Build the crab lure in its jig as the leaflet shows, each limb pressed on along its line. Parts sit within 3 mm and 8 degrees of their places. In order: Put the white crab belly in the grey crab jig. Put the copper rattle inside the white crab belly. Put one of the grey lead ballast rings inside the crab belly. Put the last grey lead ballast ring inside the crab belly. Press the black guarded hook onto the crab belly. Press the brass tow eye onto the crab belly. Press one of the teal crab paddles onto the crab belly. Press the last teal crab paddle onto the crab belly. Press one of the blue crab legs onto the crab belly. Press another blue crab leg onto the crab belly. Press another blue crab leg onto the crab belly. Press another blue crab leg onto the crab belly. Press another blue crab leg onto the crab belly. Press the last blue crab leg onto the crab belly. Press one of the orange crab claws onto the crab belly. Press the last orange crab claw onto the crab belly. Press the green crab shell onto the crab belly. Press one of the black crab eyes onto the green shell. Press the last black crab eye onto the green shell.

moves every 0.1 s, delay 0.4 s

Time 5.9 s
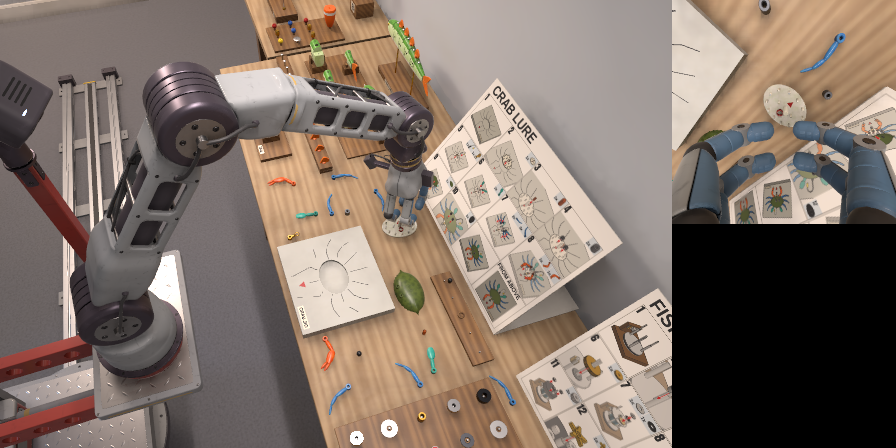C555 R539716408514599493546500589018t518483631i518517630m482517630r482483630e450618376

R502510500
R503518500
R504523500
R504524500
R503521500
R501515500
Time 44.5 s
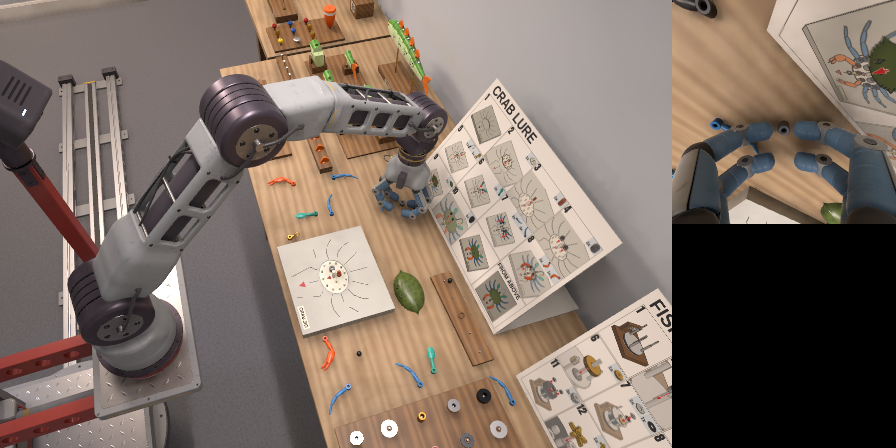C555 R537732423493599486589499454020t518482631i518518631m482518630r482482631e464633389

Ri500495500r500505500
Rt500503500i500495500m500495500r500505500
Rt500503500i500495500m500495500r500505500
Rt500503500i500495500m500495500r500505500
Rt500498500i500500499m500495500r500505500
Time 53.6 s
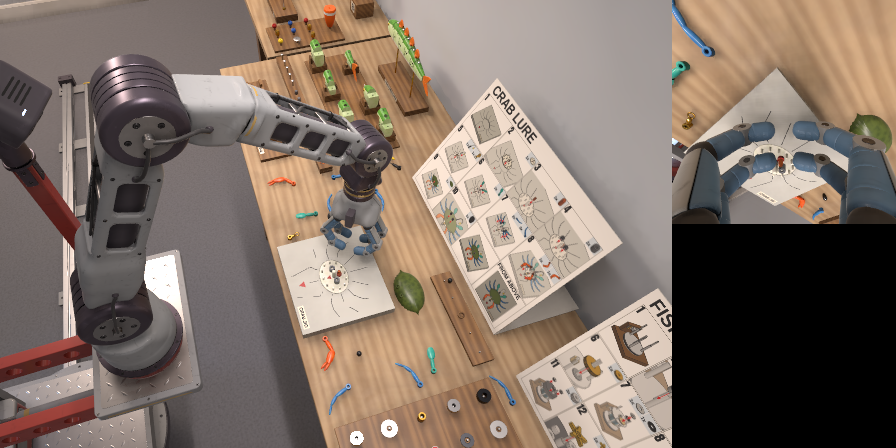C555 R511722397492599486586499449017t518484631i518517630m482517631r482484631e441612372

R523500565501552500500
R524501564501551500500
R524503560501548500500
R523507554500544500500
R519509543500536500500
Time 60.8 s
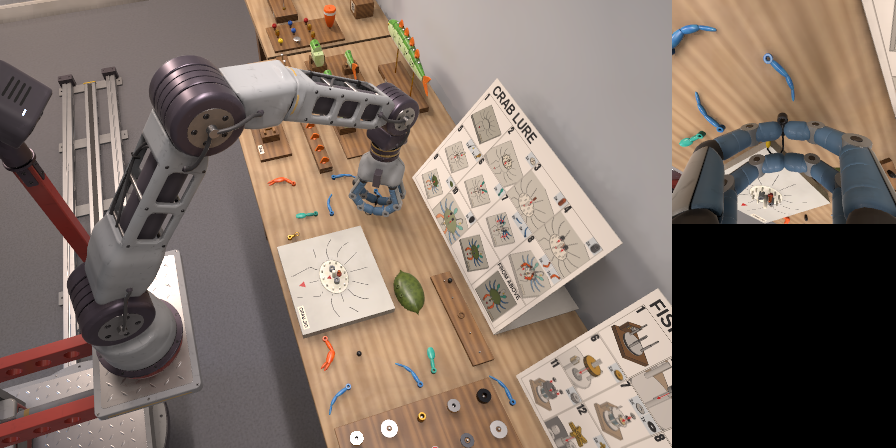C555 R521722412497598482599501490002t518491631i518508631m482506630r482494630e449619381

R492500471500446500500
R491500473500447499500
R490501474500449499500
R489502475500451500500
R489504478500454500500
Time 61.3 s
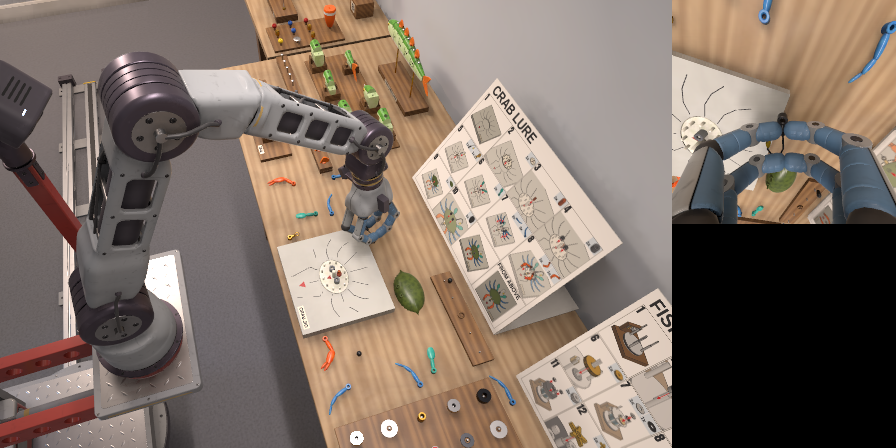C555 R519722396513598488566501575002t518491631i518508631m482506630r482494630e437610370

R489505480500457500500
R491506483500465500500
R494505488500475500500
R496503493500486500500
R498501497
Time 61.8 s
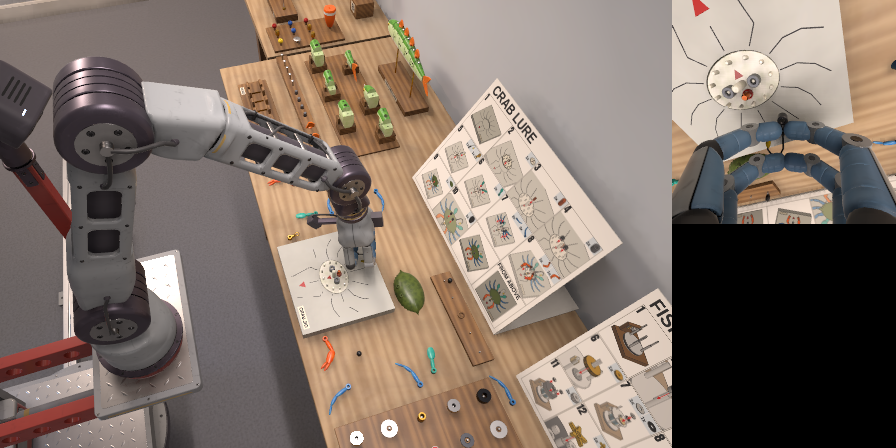C555 R514723384519598502490500600002t518491631i518508631m482506630r482494630e428606361

hold
hold
hold
R500500500500499500500
R500501500500499499500
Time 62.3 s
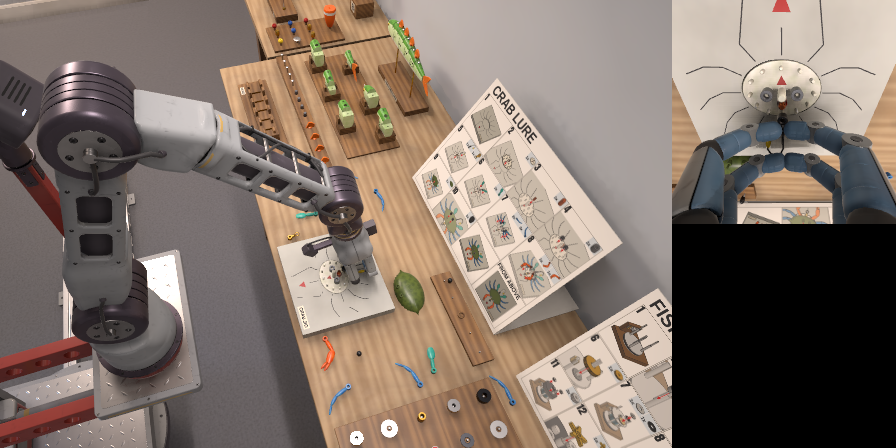C555 R512725381518598506467500594002t518491631i518508631m482506630r482494630e427606359

R501501501500499498500
R501502501501499498500
R500503500
R500504499
R500503500
R500503500
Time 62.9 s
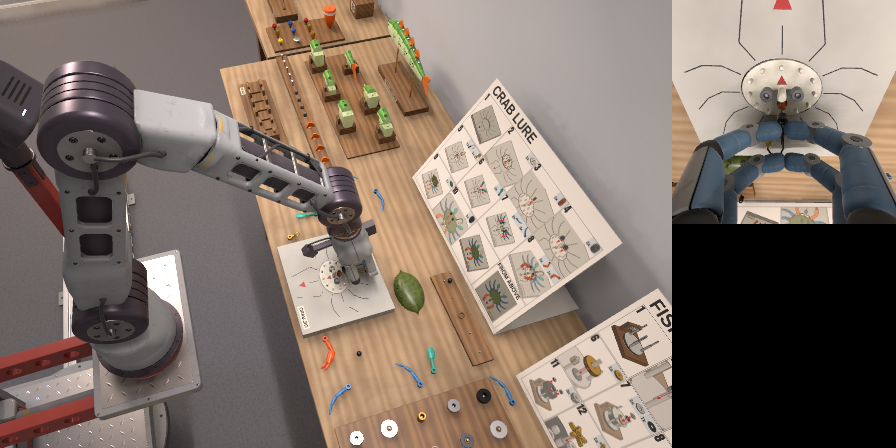C555 R512725381520598507466500594002t518491631i518508631m482506630r482494630e427606359

R500504500
R500504500
R500504500
R500504500
R500504500
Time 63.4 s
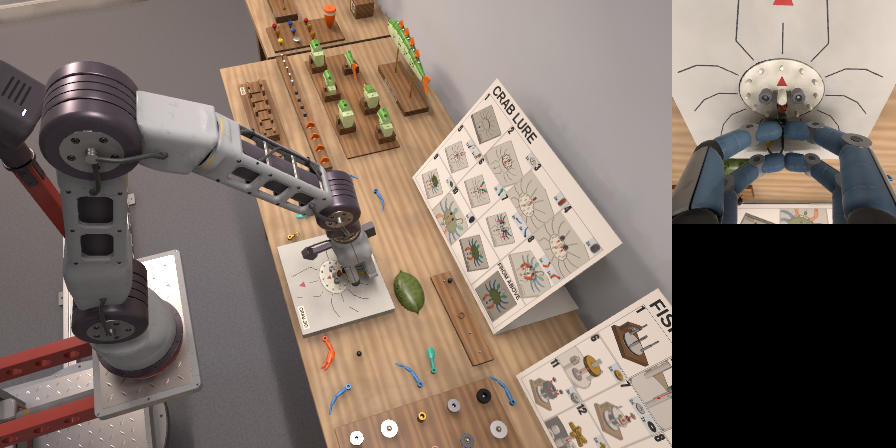C555 R512727381520598508465500594002t518491631i518508631m482506630r482494630e428606359

R500504500
R500505500
R500500500
hold
hold
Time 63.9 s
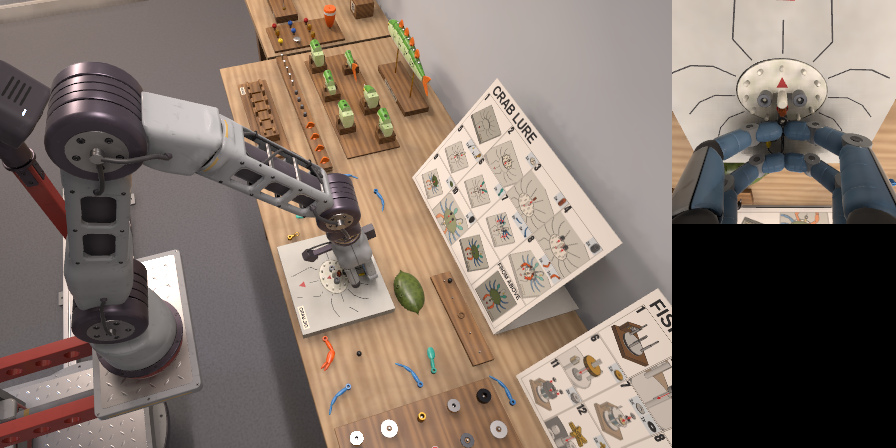C555 R512729381520598508465500594001t518491630i518508630m482506630r482494630e429606360

hold
hold
hold
Rt500502499r500504498
R500500500t500501499i500497498m500498499r500502499
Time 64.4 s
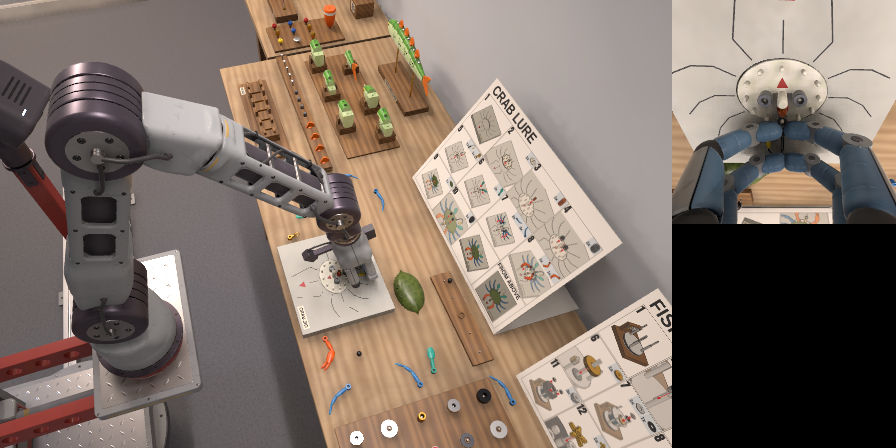C555 R512728381520598508465500594002t518491630i518508630m482506630r482494630e429606359

R500499500t500499500i500500501m500499500r500501500
R500498500i500501500m500501500r500499500
R500497500t500499500
R500495500t500499500i500502500m500501500r500499500
R500491500t500498500i500503500m500503500r500497500
R500489500t500495500i500505500m500506500r500493500
R499488501500499500500t500502501i500498500m500499501r500502501
R496492504499496500500t500506500i500495500m500496501
R492496508498491499500r500505500
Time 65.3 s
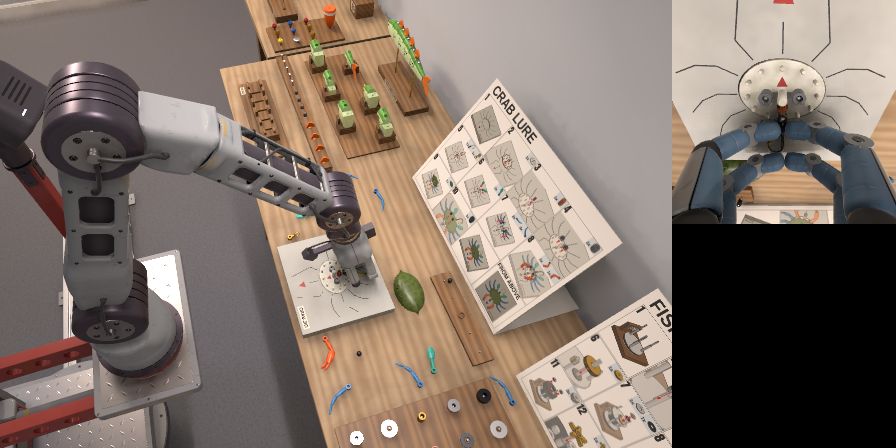C555 R512726381520598508465500594006t518489630i518510631m482508630r482492630e427606359

R483499515497483498500t500505500i500495500m500495500r500505500
R474499522496475498500t500501499i500498498m500498498r500503498
R463499530494466496500t500503498i500495497m500494497r500506497
R457500535494460495500t500502498m500495497r500505497
R453501536495457494500t500502499i500496499
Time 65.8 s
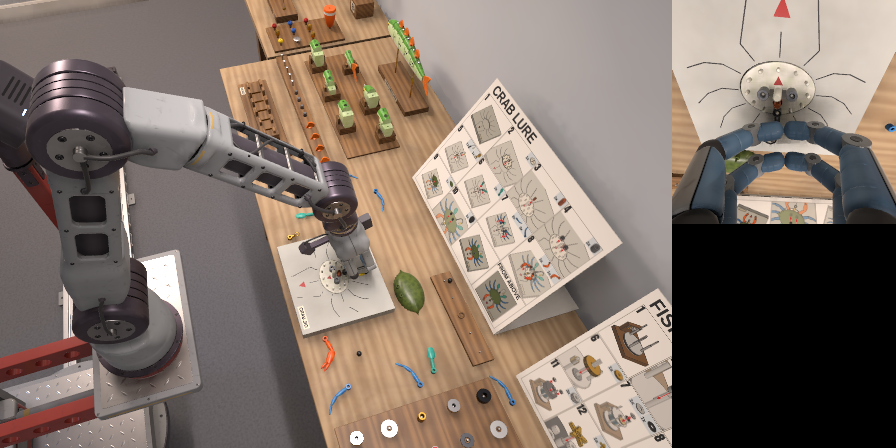C555 R509723384520598508454502589000t518493631i518507631m482507631r482493631e423604359

R455504534496459494500i500497499m500496498
R462506528497465494500
R470506521498473496500m500497498r500504498
R480506513500482498500t500501499r500503498
R488504508500489499500
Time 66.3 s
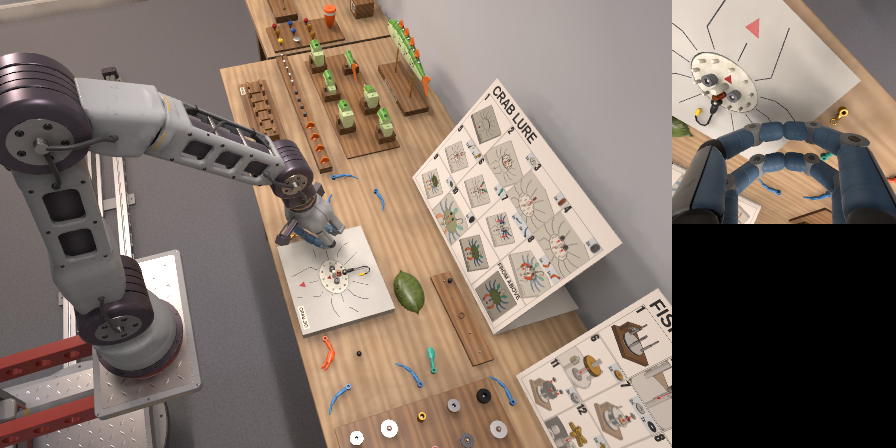C555 R488723401523597512411516542000t518494630i518506631m482506631r482494631e409602358

R495502504500495499500
hold
Rm500497498
hold
hold
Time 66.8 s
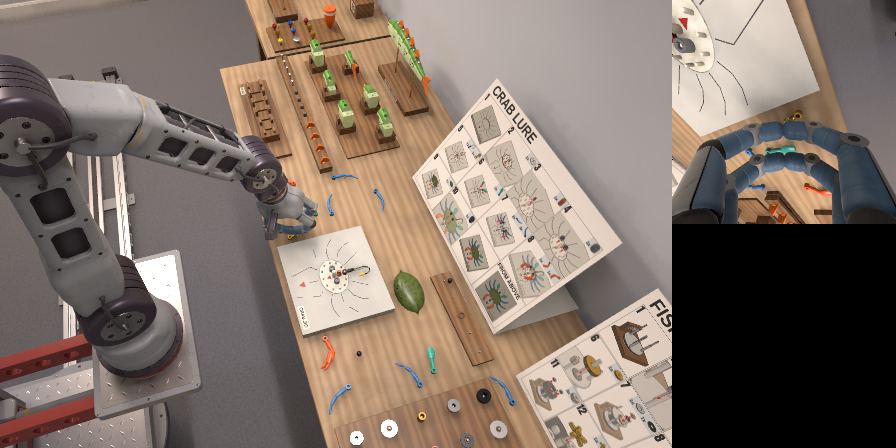C555 R479725408523596517403521513000t518493630i518506631m482506631r482494631e405602357

R500502500i500498498
R500504500501500500500m500498498r500502498
R500506501
R501506501501500501500
R501506501
R500506500
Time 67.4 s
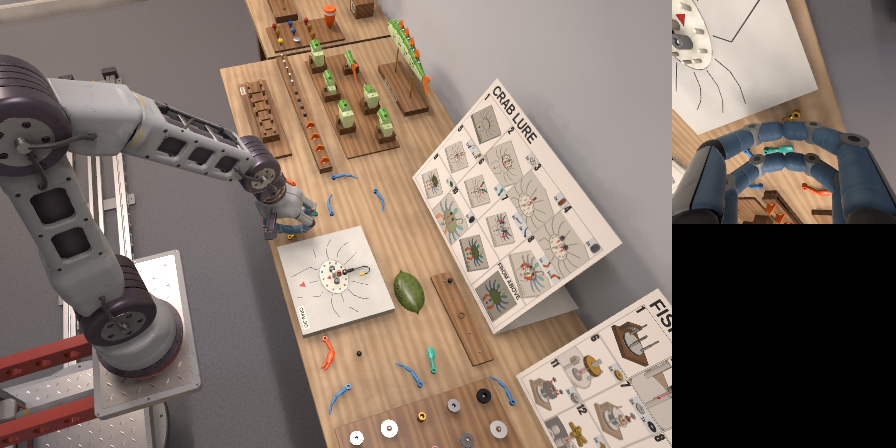C555 R478726408523596518403521513000t518493630i518506630m482506630r482494630e406602358

R499506500
R500506500
R500505500
R500505500
R500504500m500498499
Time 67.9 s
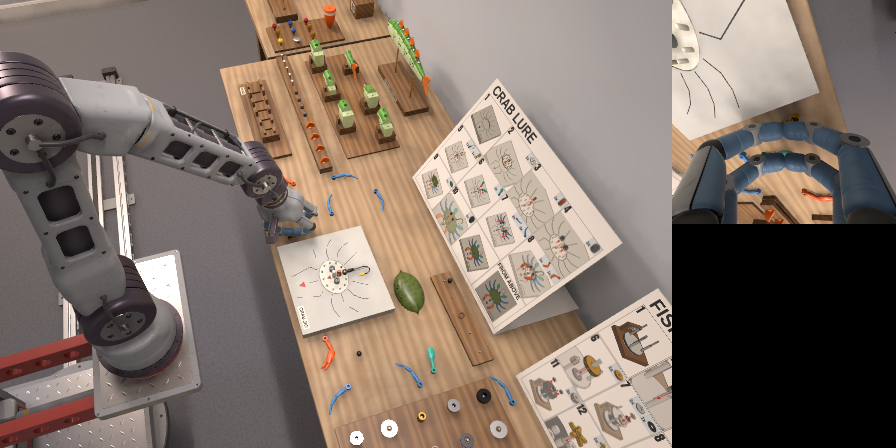C555 R478729408522596518403520513000t518493630i518506630m482507630r482494630e408602359

R500504500
R500500500i500498500
R500499500
hold
Ri500498499
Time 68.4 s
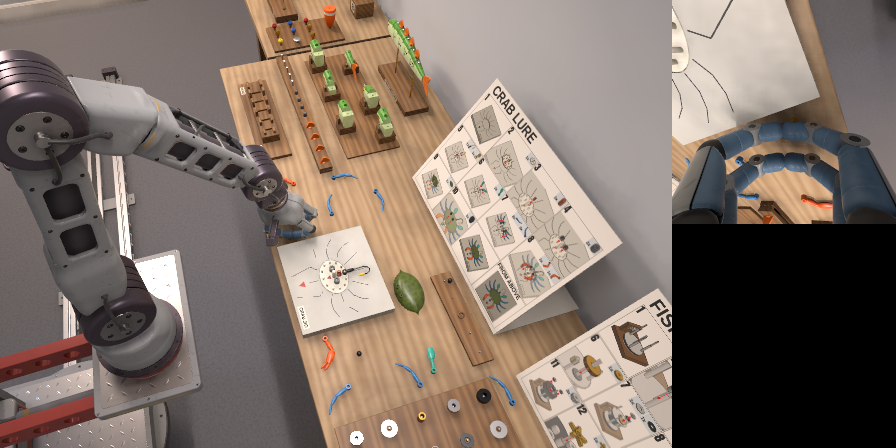C555 R478731408522596518403520513000t518493630i518506629m482507630r482494630e410602360

hold
Rt500501499
hold
R500501500
R499502501
R497502502r500502499
R494501503
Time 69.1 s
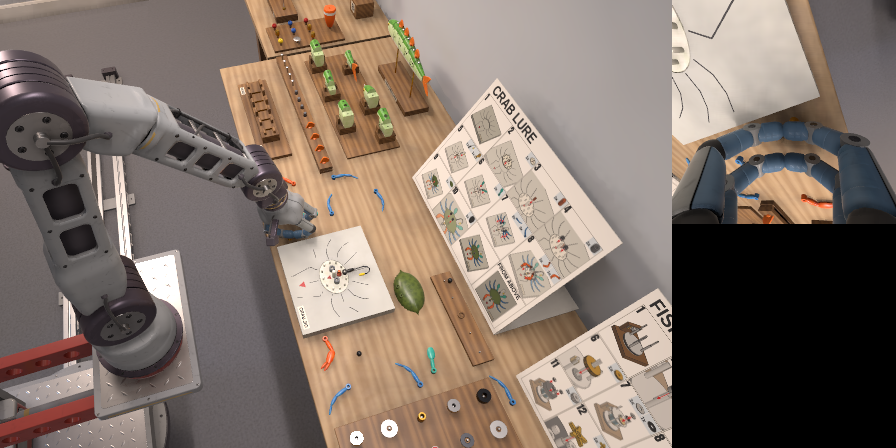C555 R478731408522596518403520513000t518493630i518506630m482507630r482494630e410602360

R491501504i500499500
R489501505
R489501506
R489500506
R489500506t500501499
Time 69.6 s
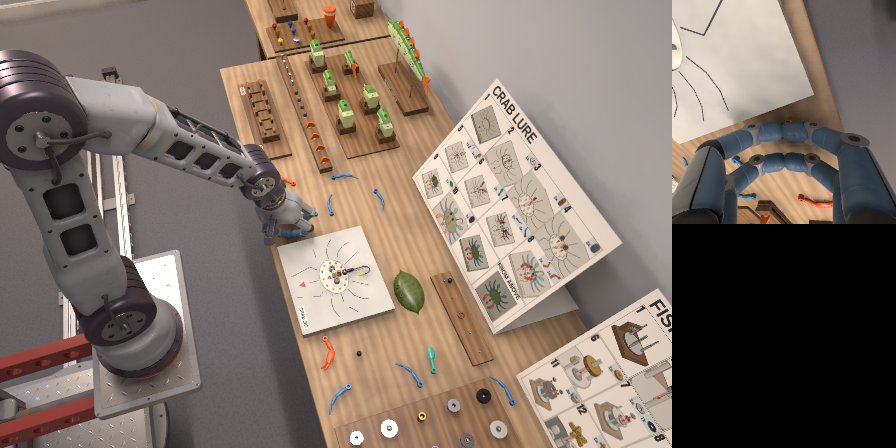C555 R476731409522596518403520513000t518493630i518505629m482507630r482494630e409602360

R489501506i500501500
R491501505t500502499i500499499m500497498r500503498
R493501504
Ri500498500m500497499r500503499
Rt500502500
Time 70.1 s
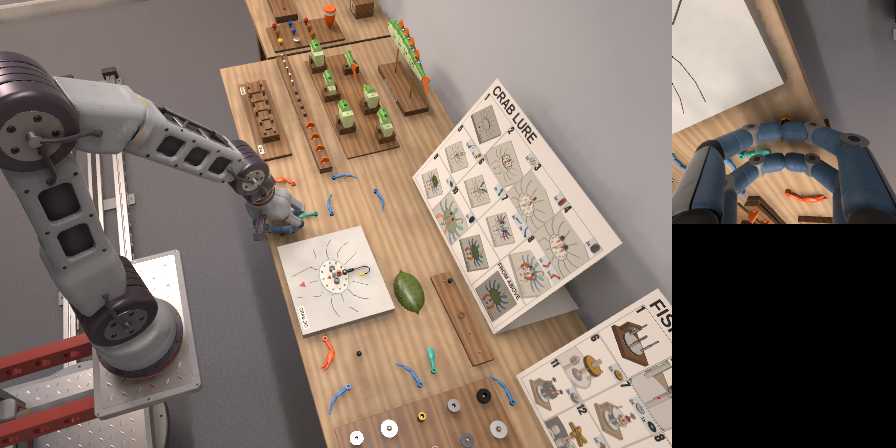C555 R471731412523596518403520513000t518492630i518505629m482507630r482494630e406602359

R500500500m500496499r500504499
Ri500497499
Rt500503499i500496499m500495498r500505498
R500497499t500504498i500495498m500494497r500506497
R500493499
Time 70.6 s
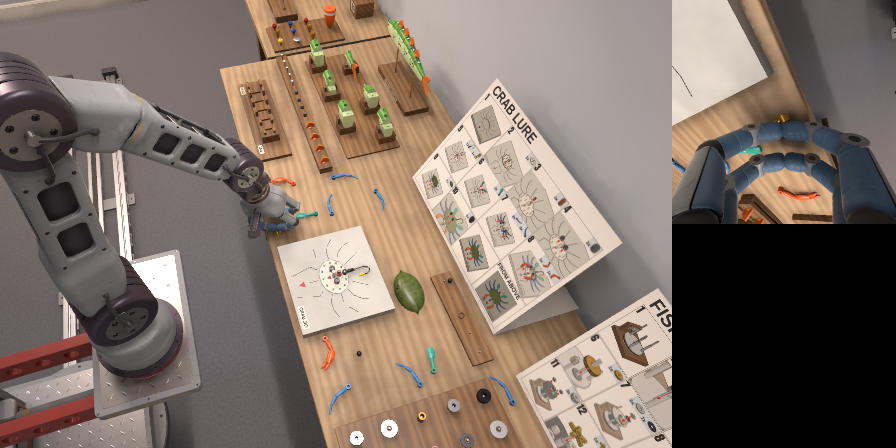C555 R469731413522596518403520513000t518493630i518506630m482506630r482494630e406602359

R501492499500503500500t500501499i500498499m500497498r500503498
R502495500500508502500t500496500i500504500m500503499r500496499
R503498500500517504500t500491501i500510500m500509500r500491500
R503498501501525506500t500491501i500510500m500509500r500490500
R504497500502533507500t500495500i500507501m500507501r500493501
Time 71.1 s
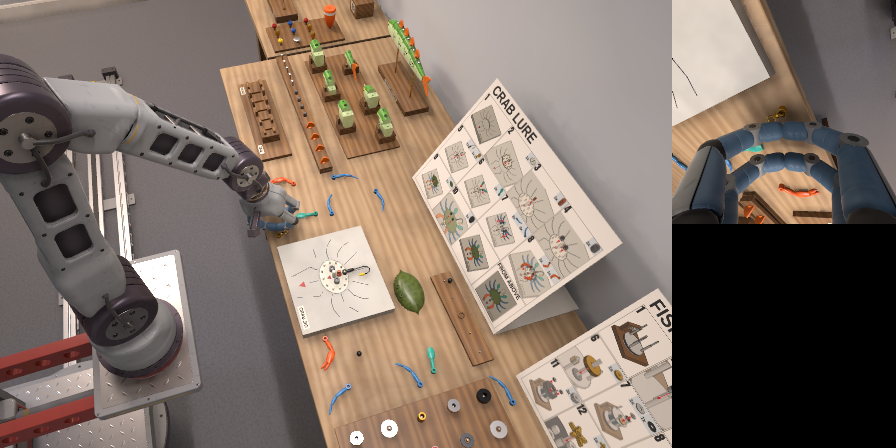C555 R469729412523596518403520514000t518493630i518505630m482506630r482494630e404602358

R505496499503538509500
R505496498504538508500
R503496498504534507500
R502497498503525505500
R502499499503517503500
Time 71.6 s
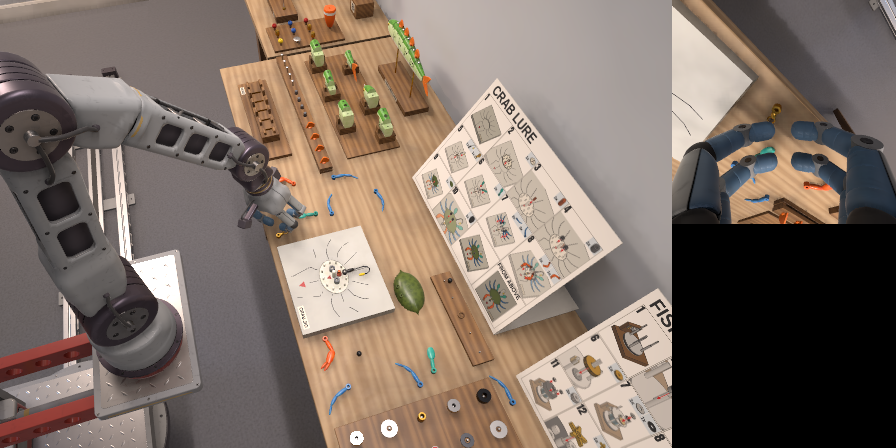C555 R471728412519598511418510556016t518484631i518516630m482515630r482484630e406602359

R501500499502509502500
hold
hold
hold
R500500500499499500500
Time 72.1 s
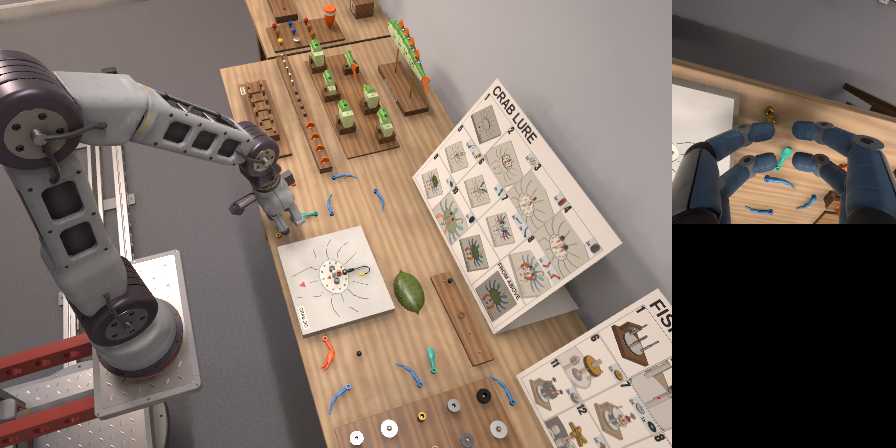C555 R472727411515598510446500584016t518484630i518516631m482516631r482484631e407602360

R501502499498496500500
R503504498497493500500
R504505498497492500500
R503505498497492499500
R503505498496492499500
R502505498496492500500
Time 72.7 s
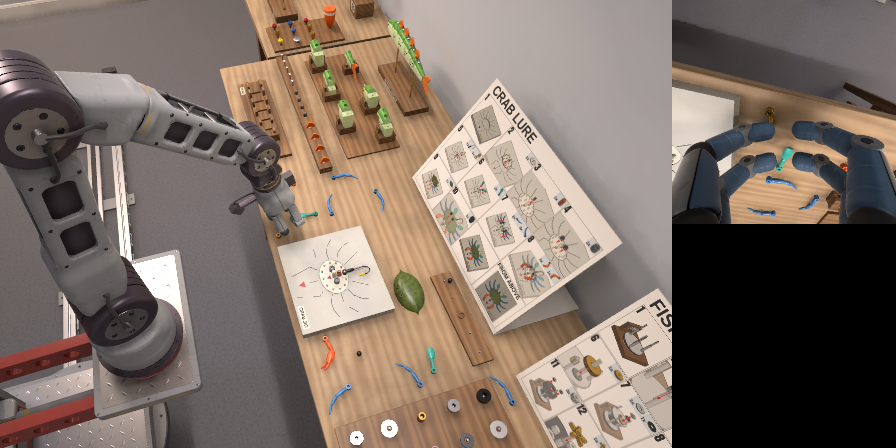C555 R472727411514599509444501583016t518484630i518516631m482516631r482484631e408602361

R503505498496493500500
R502505498498494500500
R501506499
R500506499
R500506500
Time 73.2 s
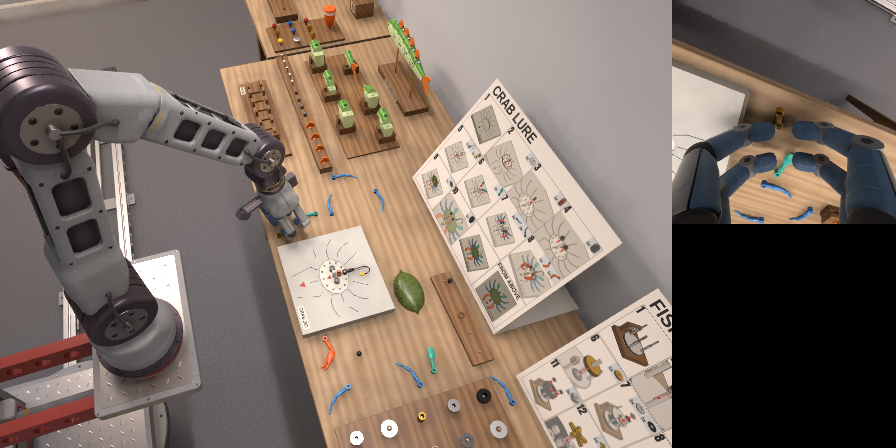C555 R474730410514599504433506574016t518484630i518516631m482516631r482484631e411603363

R500505500
R500505500
R500504500
R500500500t500499501
R500499500500500500500
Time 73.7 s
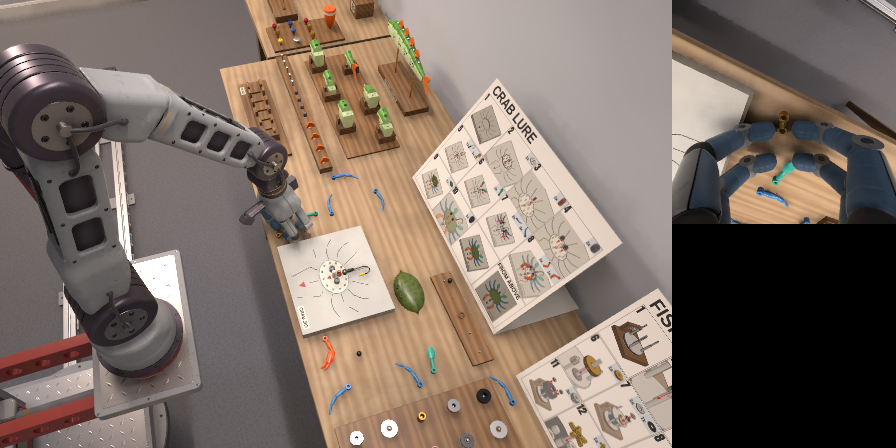C555 R474732409514599504430507571016t518484630i518516631m482516631r482484631e413603365

Rt500498501
hold
hold
hold
R501499499
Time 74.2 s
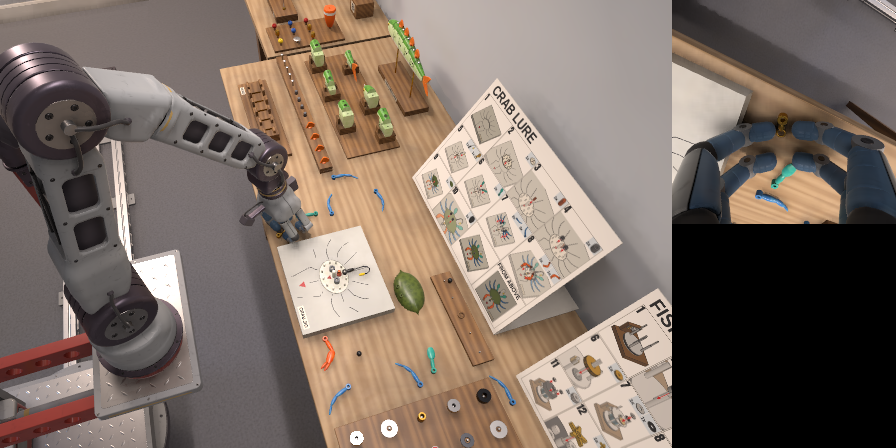C555 R474733410514599503430507571016t518485631i518516631m482516631r482484631e414603365

Rt500501500i500498500m500498500r500502500
Rt500505500i500495500m500495500r500505500
Ri500495500
Rt500504500i500495500m500495500r500505500
Rt500503500i500495500m500495500r500505500
Rt500503500i500495500m500495500r500505500
Rt500504500i500495500m500495500r500505500
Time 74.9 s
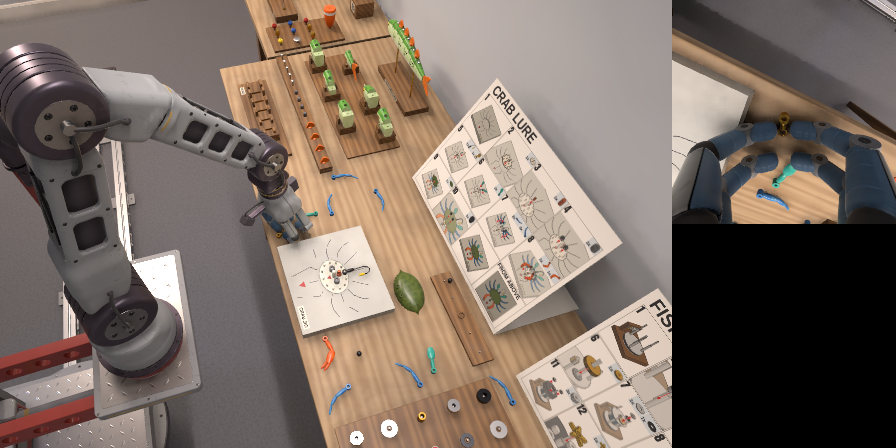C555 R474733409514599503430507571008t518488631i518512631m482512631r482488631e414603365

Rt500499499i500499499m500499499r500501499
Rt500501498i500496497m500497498r500503498
Rt500502498i500494496m500496497r500504497
R500499500t500503498i500495497
R499495500t500504498m500495497r500505497
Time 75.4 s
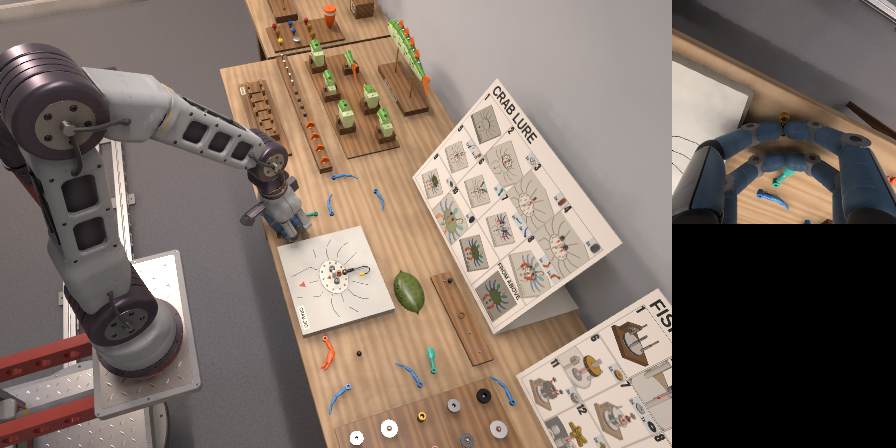C555 R474733409514599503430507571001t518491631i518508632m482507631r482493631e414603365

R499490500m500496498
R500485500r500504498
R500484500
R500488500
hold
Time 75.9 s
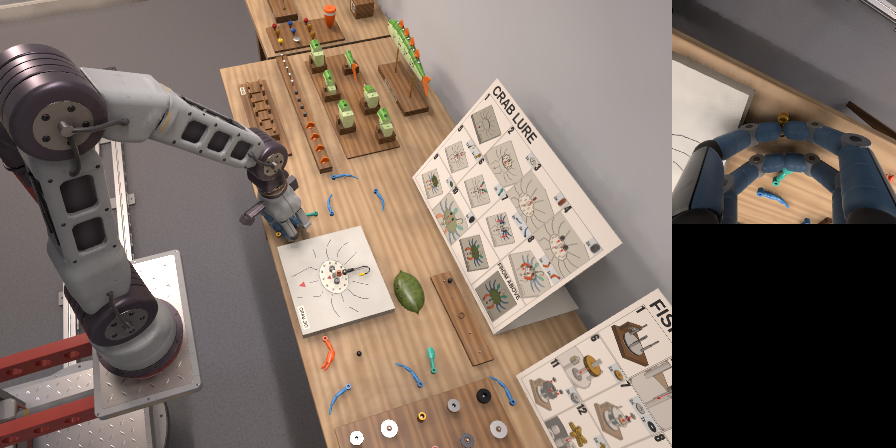C555 R474731409514599504430507571001t518491630i518507631m482506630r482494630e412603364

hold
hold
R502499498500506500500
R504498494500514500500
R507497489500525500500
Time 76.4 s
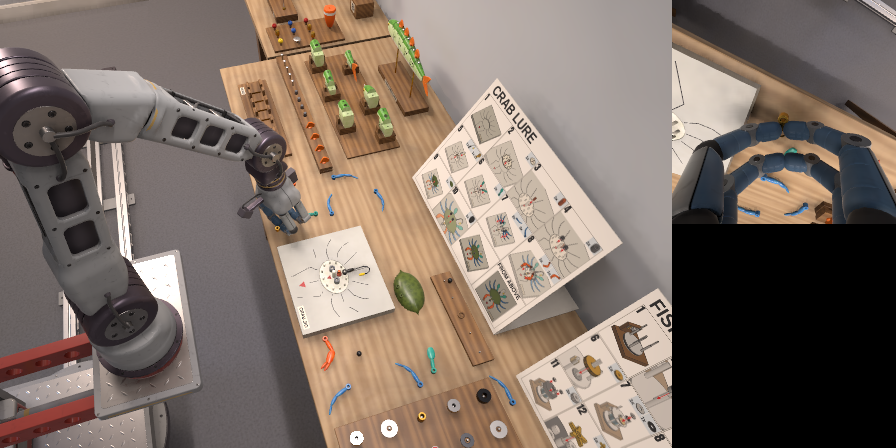C555 R474726409514599504430507571001t518491630i518508631m482506630r482494630e409602362

R510495485500535500500
R512494480499545499500
R513493476499552499500
R512494474500555499500
R511496474500556500500
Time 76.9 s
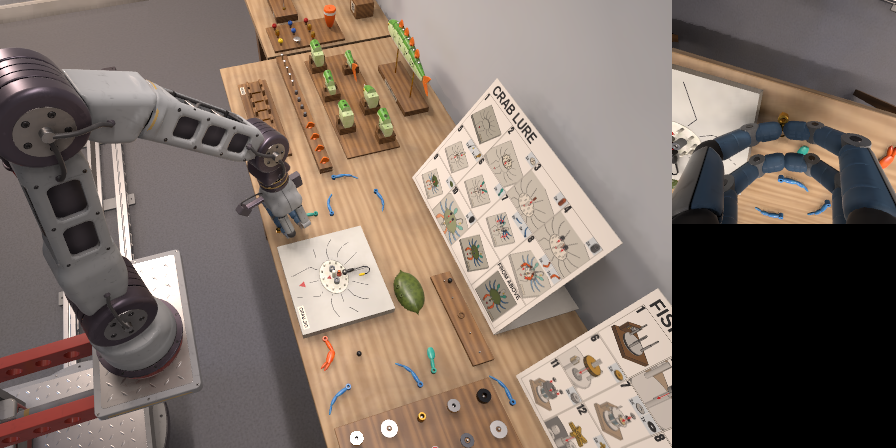C555 R477725405514599499455507589001t518491630i518508631m482506630r482494630e410602361

R509498475500555500500
R509499476499555500500
R506499476499556499500
R506500477499556499500
R504500478499556499500
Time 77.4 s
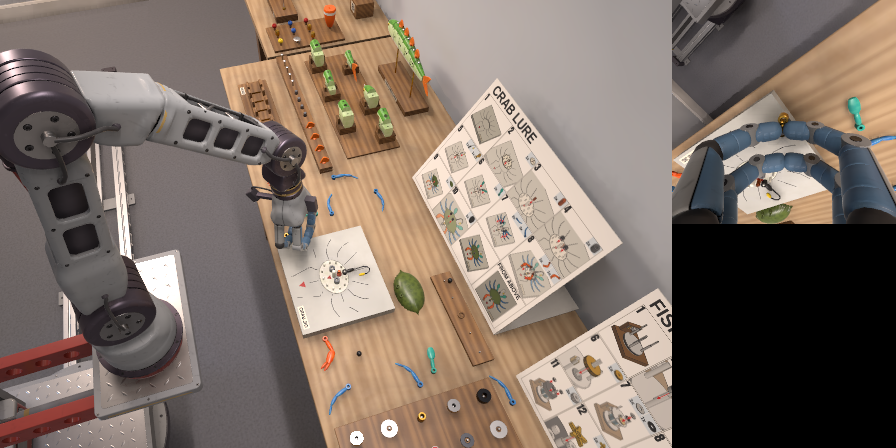C555 R482723393508599488544507589001t518491630i518508631m482506630r482494630e413603361

R504500479500556500500
R503500481500555500500
R503501482499555500500
R503504484499555500500
R504504485499555500500
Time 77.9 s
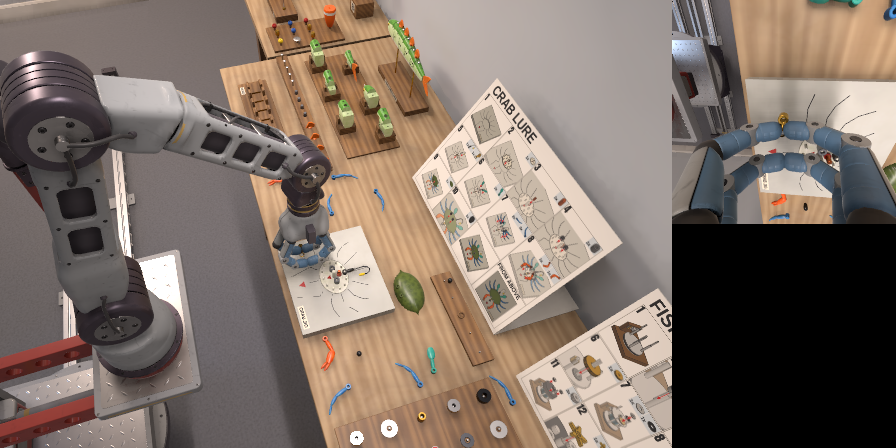C555 R485722381495599486599507514001t518491630i518508631m482506630r482494630e418603360

R504505488499550500500
R504505490499542500500
R503505493500531499500
R502503496500521499500
R501501498500510499500
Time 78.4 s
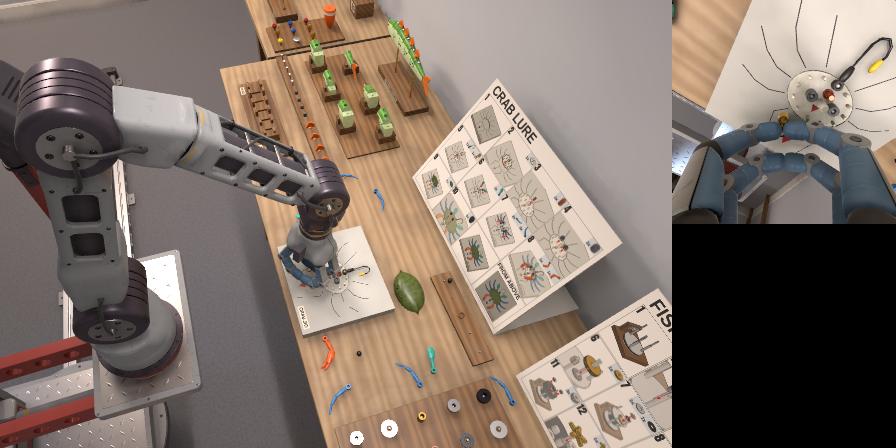C555 R486724373485599495570507429001t518491630i518508631m482506630r482494630e422604358

R501500500500503500500
hold
hold
R500500500500500500500
hold
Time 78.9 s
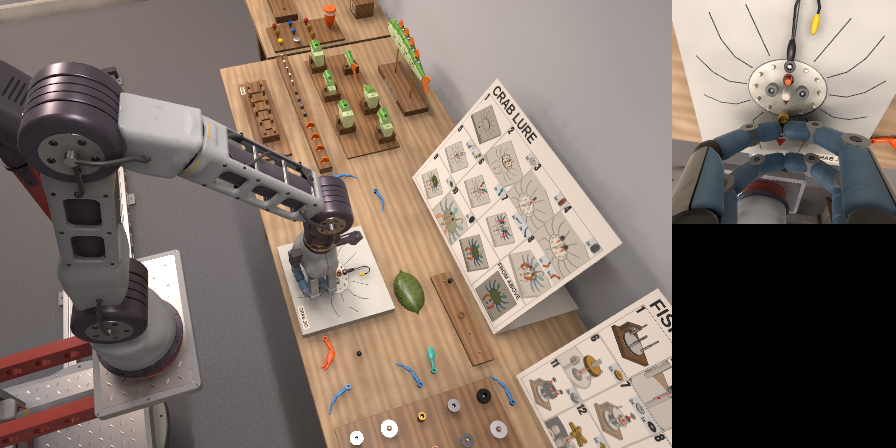C555 R487725371485599500543507410001t518491630i518508631m482506630r482494630e423604357

R500501500500499501500
R501502499
R501503500
R500503500
R500504500
R500504500
R500504500
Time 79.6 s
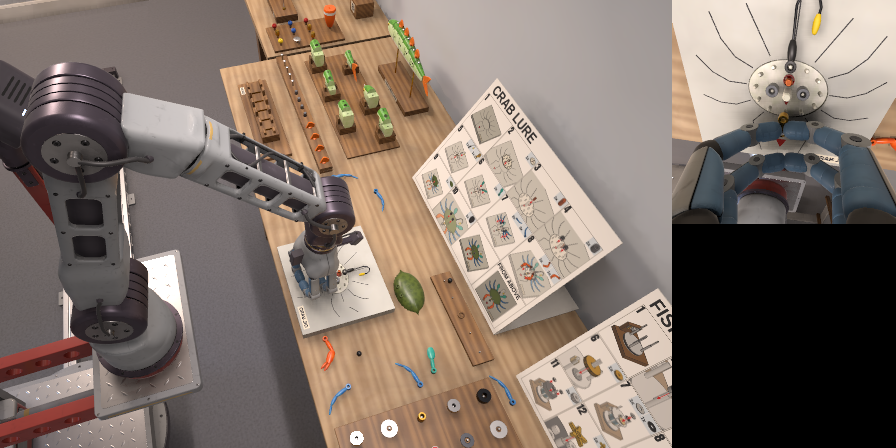C555 R487726371484599500544507410001t518491630i518508631m482506630r482494630e424605357

R499503500
R500504500
R500504500
R500504500
R500504500
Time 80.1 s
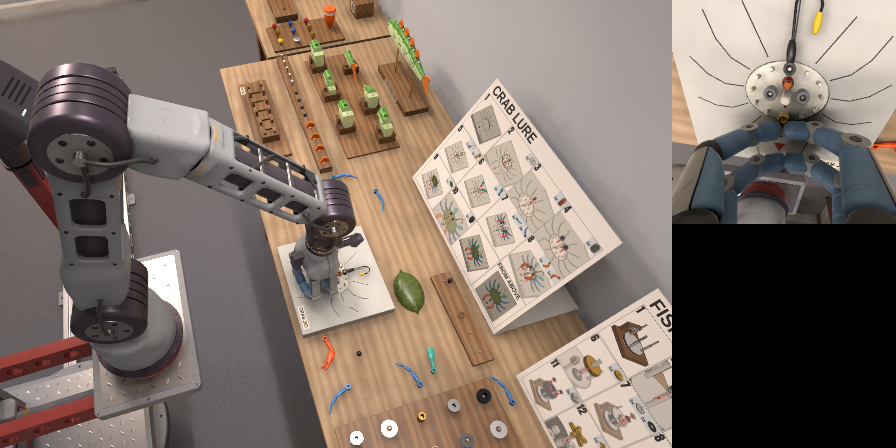C555 R487728371484599500544507410001t518491630i518508631m482506630r482494630e426605358

R500505500
R500500500
hold
hold
Rt500502499i500494496
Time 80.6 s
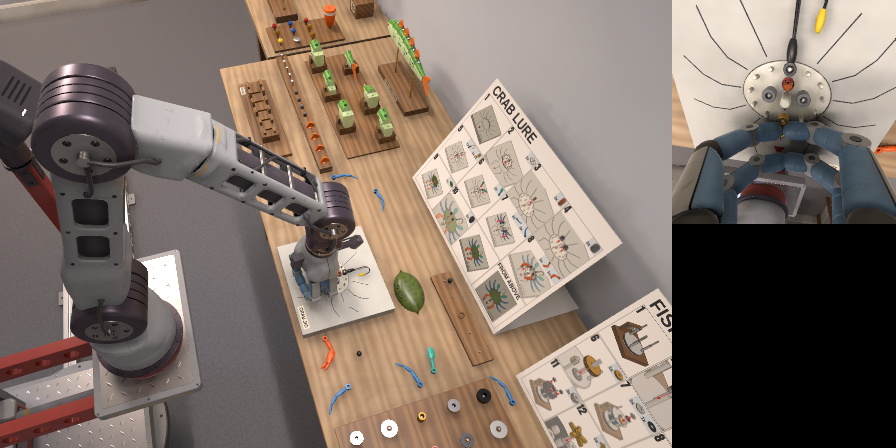C555 R487729372484599500544507410000t518491629i518507630m482506630r482494630e426605358

hold
hold
R500499500i500495498m500497499r500503499
R500498500t500501500i500499500m500499500r500501500
R500498500t500499500i500501500m500501500r500499500
R500497500
